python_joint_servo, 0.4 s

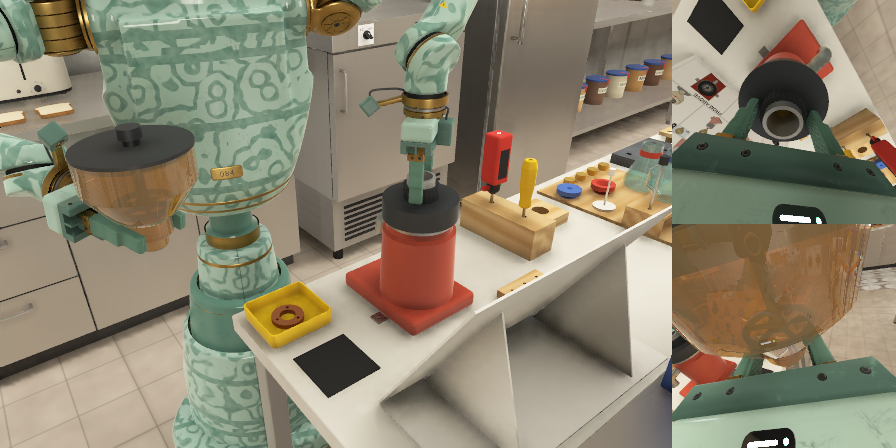R joints 88 56 -112 120 132 28 112, 517 -104 1080, 69 70 -18, 71 -70 0, 52. L joints -39 134 21 125 116 -56 125, 378 294 1011, 1 0 -100, -82 58 -1, 69. Torso joints 383. Base. Camera 1086 -38 1374, -85 22 -49, 27 96 -3
right.servo_j([1.543, 0.975, -1.947, 2.089, 2.311, 0.491, 1.951])
right.gripper.move(0.052)
left.servo_j([-0.679, 2.335, 0.369, 2.178, 2.019, -0.979, 2.189])
left.gripper.move(0.069)
torso.move(0.383)
base.move(0.000, 0.000, 0.000)

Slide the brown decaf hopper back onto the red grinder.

right.servo_j([1.544, 0.975, -1.948, 2.090, 2.311, 0.492, 1.950])
right.gripper.move(0.041)
left.servo_j([-0.678, 2.337, 0.369, 2.176, 2.023, -0.978, 2.189])
left.gripper.move(0.048)
